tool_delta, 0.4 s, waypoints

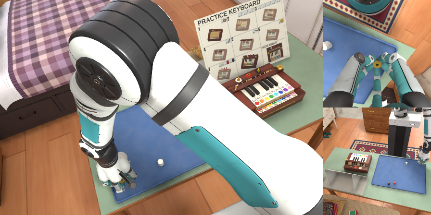R -239 774 336, 0 100 0, -99 0 16, 19, tips 0 -18 146, 17 -6 146, 11 14 147, -10 14 147, -16 -6 146. Base. Camera 826, -10 77 63, 99 13 0

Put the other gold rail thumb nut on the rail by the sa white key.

R399404453500500457486t500510495i488505493m490487491r509488492l514505492 B500500500
